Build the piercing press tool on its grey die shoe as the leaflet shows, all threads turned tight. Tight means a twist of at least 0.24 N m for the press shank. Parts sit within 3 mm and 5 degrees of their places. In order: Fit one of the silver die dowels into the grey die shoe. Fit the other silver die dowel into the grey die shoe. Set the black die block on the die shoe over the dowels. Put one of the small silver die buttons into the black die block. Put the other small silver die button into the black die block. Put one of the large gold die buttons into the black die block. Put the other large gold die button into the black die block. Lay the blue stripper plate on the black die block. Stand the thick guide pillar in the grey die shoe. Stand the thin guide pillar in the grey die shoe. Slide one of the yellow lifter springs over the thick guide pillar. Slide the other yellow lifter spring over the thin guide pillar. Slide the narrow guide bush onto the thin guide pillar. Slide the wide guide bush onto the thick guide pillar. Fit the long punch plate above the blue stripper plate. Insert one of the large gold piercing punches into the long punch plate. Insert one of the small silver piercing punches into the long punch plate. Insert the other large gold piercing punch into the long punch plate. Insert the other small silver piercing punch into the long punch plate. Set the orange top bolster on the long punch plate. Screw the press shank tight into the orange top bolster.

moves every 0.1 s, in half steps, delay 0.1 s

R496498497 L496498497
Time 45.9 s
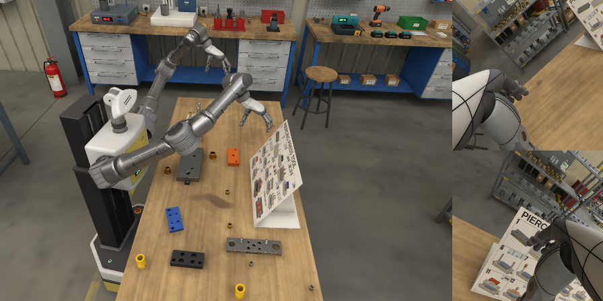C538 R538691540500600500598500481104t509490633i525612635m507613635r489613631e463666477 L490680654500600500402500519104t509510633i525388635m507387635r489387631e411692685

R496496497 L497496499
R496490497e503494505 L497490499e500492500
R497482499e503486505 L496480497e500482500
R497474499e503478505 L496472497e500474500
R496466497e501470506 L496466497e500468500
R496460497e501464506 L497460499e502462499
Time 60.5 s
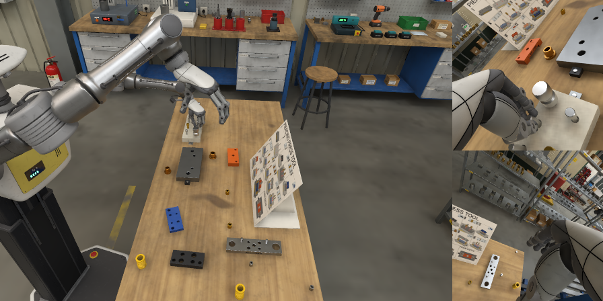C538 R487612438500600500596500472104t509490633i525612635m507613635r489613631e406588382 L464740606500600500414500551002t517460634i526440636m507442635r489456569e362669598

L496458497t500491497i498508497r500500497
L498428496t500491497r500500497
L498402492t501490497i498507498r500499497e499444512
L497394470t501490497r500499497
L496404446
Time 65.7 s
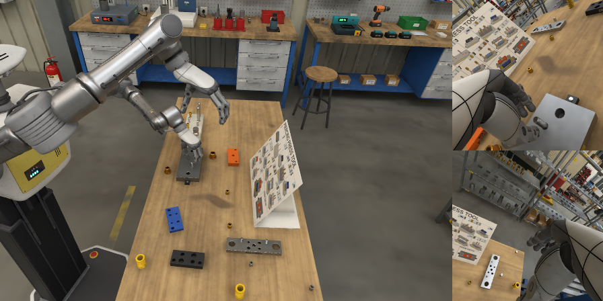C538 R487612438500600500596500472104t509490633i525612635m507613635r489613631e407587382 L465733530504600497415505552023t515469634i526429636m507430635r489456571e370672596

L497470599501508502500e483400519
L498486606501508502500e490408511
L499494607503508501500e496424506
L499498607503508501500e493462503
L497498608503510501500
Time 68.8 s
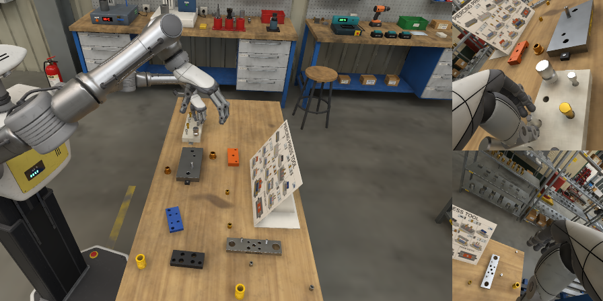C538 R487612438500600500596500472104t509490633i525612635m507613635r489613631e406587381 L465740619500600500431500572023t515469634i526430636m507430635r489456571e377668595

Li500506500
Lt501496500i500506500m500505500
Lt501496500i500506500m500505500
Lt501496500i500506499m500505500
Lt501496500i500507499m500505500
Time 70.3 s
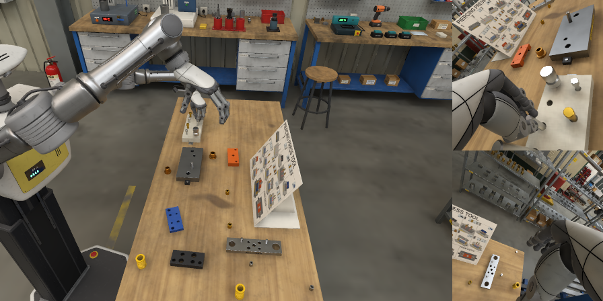C538 R487612438500600500596500472104t509490633i525612635m507613635r489613631e406587381 L465730619500600501430500572003t517460634i526441636m507441635r489456565e375663597

L496400473t500493498r500499497e487436515
L496414451t500491497e479444512
L497440426t500490497i498506498r500499498e476458510
L498472408t500489496i498507497m500504498e474476506
L498496399t500489496r500499499e482484504
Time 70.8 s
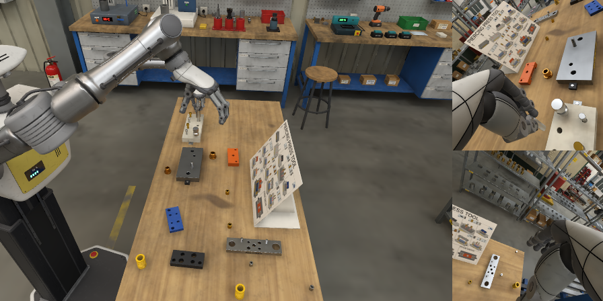C538 R487612438500600500596500472104t509490633i525612635m507613635r489613631e406588382 L465713607500600501431499572002t517460634i526441636m507441635r489455561e368650600

L497514397t500490496r500499499
L497524397t500490497
L500524398t500490497
L498528399t500490497e513490498
L498528399t500489497e521484499
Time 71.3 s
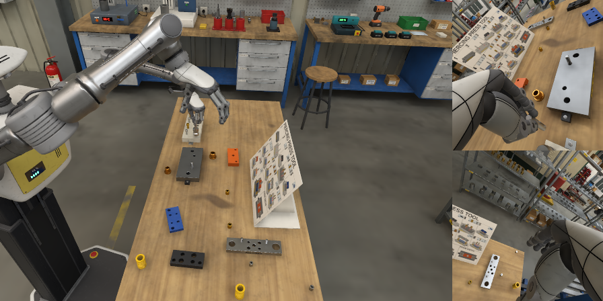C538 R487612438500600500596500472104t509490633i525612635m507613635r489613631e406588382 L465719577499600501431499572002t517460634i526441635m507441635r489454560e365645601

L498530399t500489497e527486496
L500532402t500490497e537486493
L498534408t499490496e539496492
L498532428t499490496e530508494
L498530454t499490496
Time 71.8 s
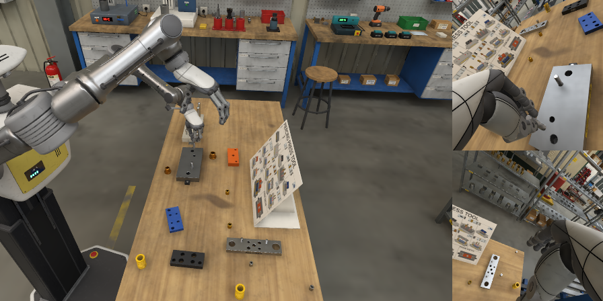C538 R487612437500600500596500472104t509490633i525612635m507613635r489613631e406587382 L465728553499600501431499572002t517460634i526441635m507441635r489454560e374641599

L497520479t499490497
L497508493t499490497
Lt499491498i499506498m500503499
Lt499493498i499505498m500502499
Lt499493498
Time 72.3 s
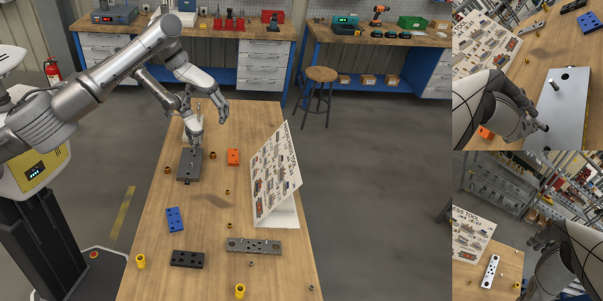C538 R487612438500600500596500472104t509490633i525612635m507613635r489613631e406587382 L465731551500600501431500572003t517460634i526441635m507441635r489454560e375644599

L497500499499500498500t499493498
L496508500496500497500t499493498
L496516500496500495500t498493498
L496522500t498493498
L497524499t498493498
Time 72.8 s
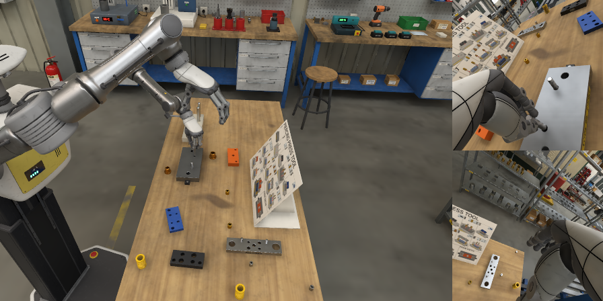C538 R487612438500600500596500472104t509490633i525612635m507613635r489613631e406587382 L465735551502600498431503572003t517460634i526441635m507441635r489454560e373648599

L496524497t498493498
L496518497t498493498
L497506499500500500500t498493498
Lt498493498
Lt498493498
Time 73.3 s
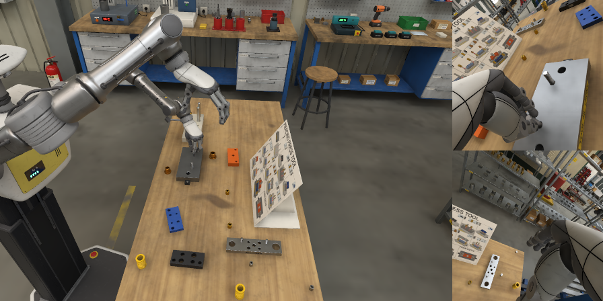C538 R487612438500600500596500472104t509490633i525612635m507613635r489613631e406587382 L466739551502600498431503572003t517460634i526441635m507441635r489454560e373652599

Lt498493498
Lt499496499i499502500m500501500
Lt500500499i500501500m500501500
Lt500501500i500500499m500499500
Lt500501500i500499499
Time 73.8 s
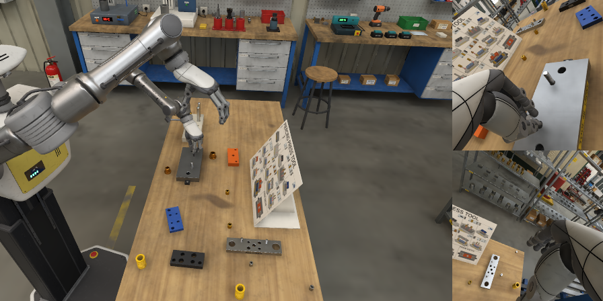C538 R487612438500600500596500472104t509490633i525612635m507613635r489613631e406587382 L466739551502600498431503572005t517461634i526441636m507440635r489454560e373652599

Lt500501500m500498500
Lt500501500i500498500
Lt499504500i500495501m500494500r500500501
Lt499507500i500491500m500492500r500502505
Lt498509500i499489500m500489500r500503507
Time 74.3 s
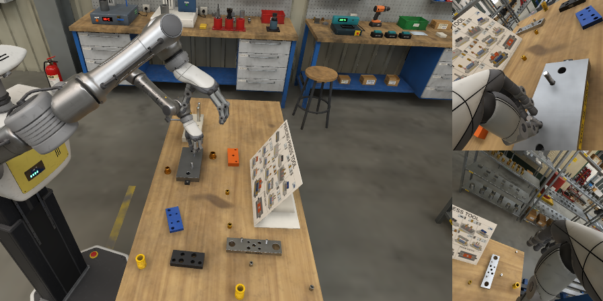C538 R487612438500600500596500472104t509490633i525612635m507613635r489613631e406587382 L466739551502600498431503572012t516464634i526436636m507436635r489454561e373652599

Lt498510500i499489500m500489500r500502507
L496488497t498511500i500489500m500489500r500501505
L496472497t498511500i500489500m500489500r500500504
L497456479500504500500t498511499i500489500m500489500
L500444449500508500500t498511499i500489500m500489500
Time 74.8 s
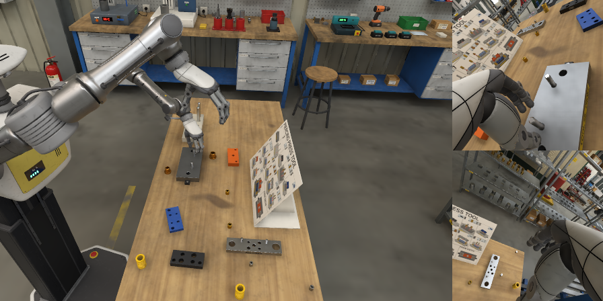C538 R487612438500600500596500472104t509490633i525612635m507613635r489613631e406587382 L465734549502600498431503573050t513482634i526417635m507416635r489456571e374648599

L502450417502514499500t499508500i500491500m500492500
L504470398502518499500t499505500i500495500
L502492388500518500500
L502504386500518500500
L503508387500520500500
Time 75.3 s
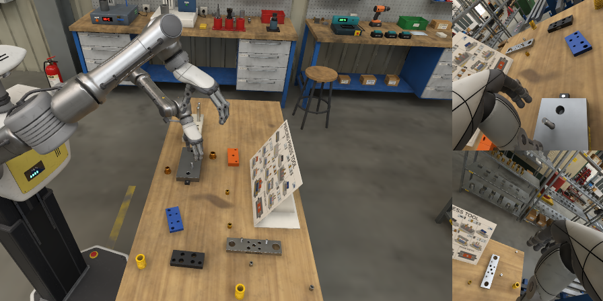C538 R487612438500600500596500472104t509490633i525612635m507613635r489613631e406587382 L467728524501600499443501582066t512490634i526408635m507408635r489456571e384656596

L503510387500520500500
L501510386500520500500
L501510386497518499500
L502510386497518499500
L501510386500520500500
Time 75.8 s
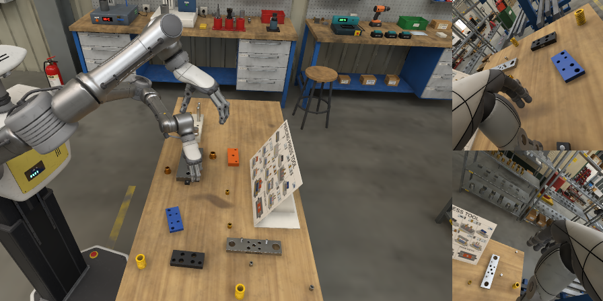C538 R487612437500600500596500472104t509490633i525612635m507613635r489613631e406587382 L468732493501600499458501591066t512490634i526408635m507408635r489456571e400677583

L502508388500520500500
L503508387499518498500
L503510387499518498500
L501510386499520498500
L501510386500520500500
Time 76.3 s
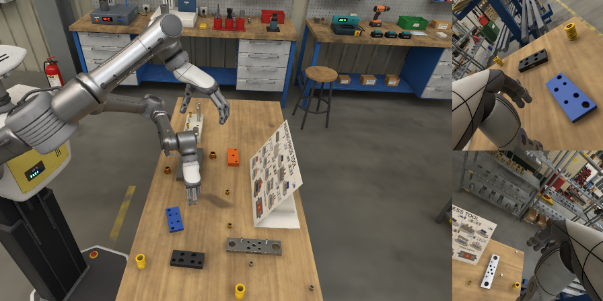C538 R487612438500600500596500472104t509490633i525612635m507613635r489613631e406587382 L469735464501600500476500597066t512490634i526408635m507408635r489456571e418690562

L503510387500518500500
L503510387499518498500
L502508388499518498500
L502508388500518500500
L502510388500518500500
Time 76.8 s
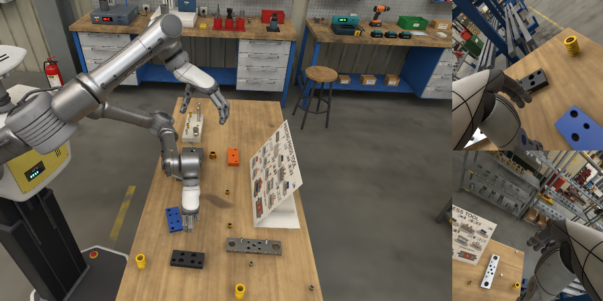C538 R487612438500600500596500472104t509490633i525612635m507613635r489613631e406587382 L470738434500600500493500600066t512490634i526408635m507408635r489456571e431695536

L502510388499518498500
L501510393499518498500
L502508408499516498500
L502504435499510498500
L498500463497506499500
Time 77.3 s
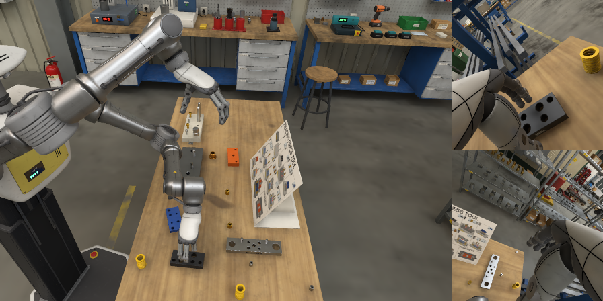C538 R487612437500600500596500472104t509490633i525612635m507613635r489613631e406587382 L471741408500600501508499600066t512490634i526408635m507408635r489456571e438694511

L498498487
hold
L498498501
hold
hold
hold
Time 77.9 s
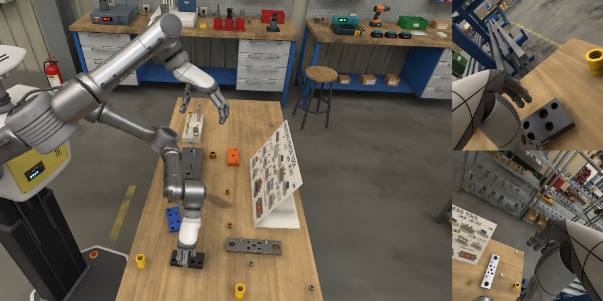C538 R487612438500600500596500472104t509490633i525612635m507613635r489613631e406587382 L471742407500600500509500600066t512490634i526408635m507408635r489456571e438694510

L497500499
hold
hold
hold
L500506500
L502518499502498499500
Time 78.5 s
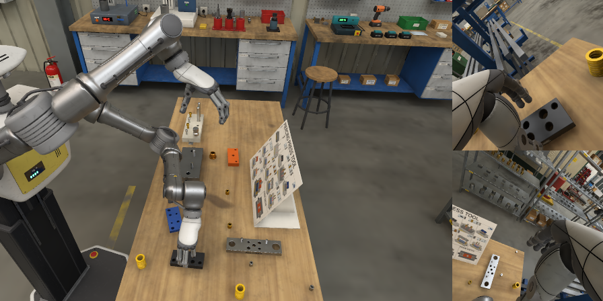C538 R487612438500600500596500472104t509490633i525612635m507613635r489613631e406587382 L472742407500600500509500600066t512490634i526408635m507408635r489456571e438695510

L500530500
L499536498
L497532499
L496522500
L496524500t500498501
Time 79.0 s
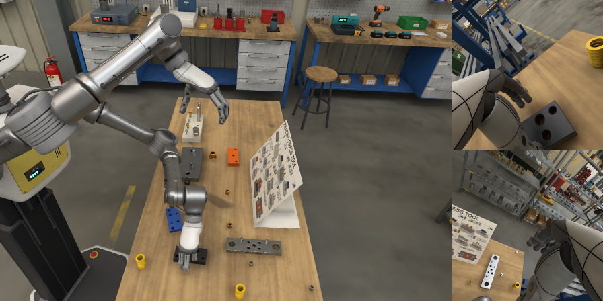C538 R486612438500600500596500472104t509490633i525612635m507613635r489613631e406587382 L472748406501600501508499600068t512492633i526408635m507408635r489456571e437696508

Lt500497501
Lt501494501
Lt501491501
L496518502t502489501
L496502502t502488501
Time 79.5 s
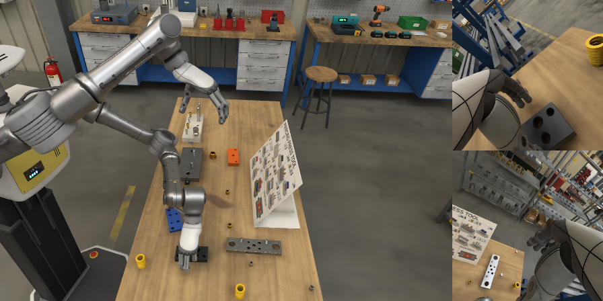C538 R486612438500600500596500472104t509490633i525612635m507613635r489613631e407587382 L472748406502600503508497600072t511497633i526408635m507408635r489456571e437696507

L496484500t502487501
L495468498t502486501
L493458495t503484501
L495472498t500501500
Lt499506499
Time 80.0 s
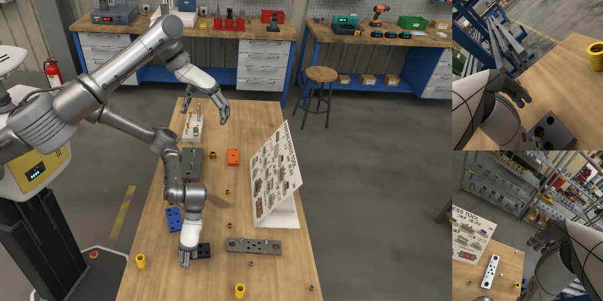C538 R487612437500600500596500472104t509490633i525612635m507613635r489613631e406587382 L472742407501600501508499600059t513483635i526408635m507408635r489456571e438694509

hold
hold
L497498499t500502500
hold
L500496504500498500500
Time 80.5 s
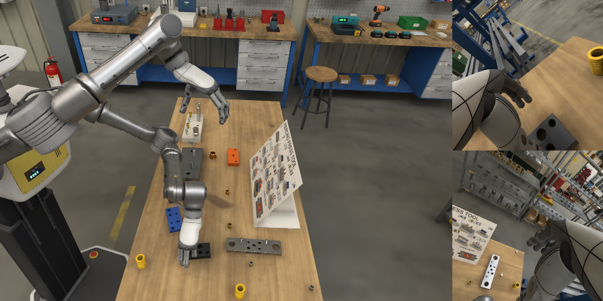C538 R487612438500600500596500472104t509490633i525612635m507613635r489613631e406587382 L472742407500600500508500600066t512490634i526408635m507408635r489456571e438694510

L507498514500494500500
L511498523500490500500
L512498525500490500500
L508498521500492500500
L503500510
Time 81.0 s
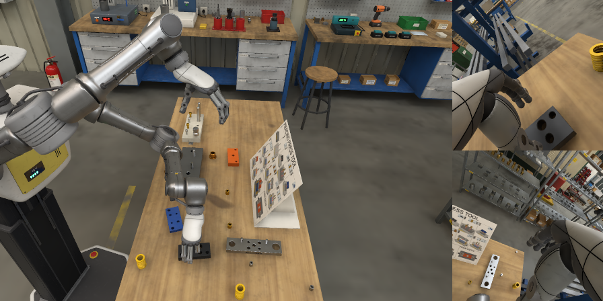C538 R487612438500600500596500472104t509490633i525612635m507613635r489613631e406587382 L475742411500600500501500600066t512491634i526408635m507408635r489456571e437695514

hold
hold
hold
L502498504500496500500
L505496506500490500500
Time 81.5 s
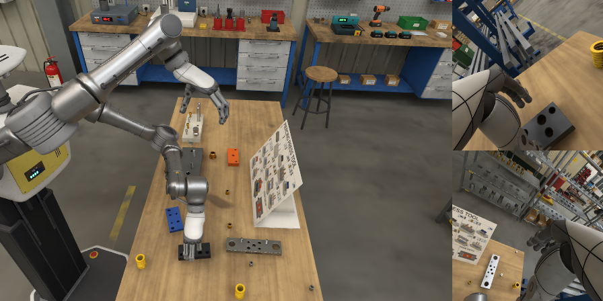C538 R487612437500600500596500472104t509490633i525612635m507613635r489613631e406587382 L475742412500600500500500600066t512491634i526408635m507408635r489456571e437695515

L507496510500488500500
L506498508500490500500
L504500505
hold
L497498499
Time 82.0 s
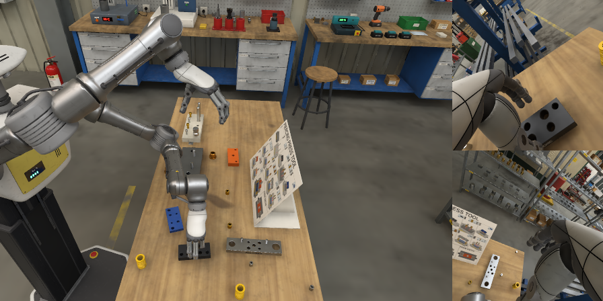C538 R487612438500600500596500472104t509490633i525612635m507613635r489613631e406587382 L478742414500600500493500600066t512491634i526408635m507408635r489456571e436696516

hold
L497498499500498500500
L496504500500496500500
L496512502499494498500
L496528502499494498500
